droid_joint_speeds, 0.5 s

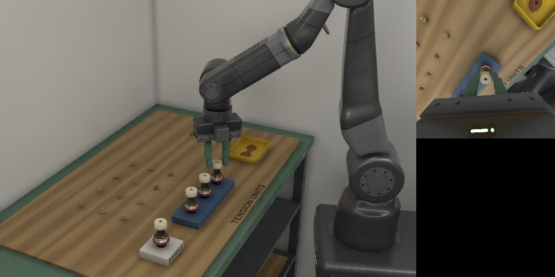R joints 1 20 105 0 55 -115, 426 -70 91, 0 0 -100, -91 -40 0, 32. Torso joints 412. Camera 285 1140 780, 12 -88 -46, -99 -14 0

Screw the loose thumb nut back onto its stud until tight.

[0.00, 0.01, 0.00, 0.00, 0.00, -0.24, 0.88, 0.000]
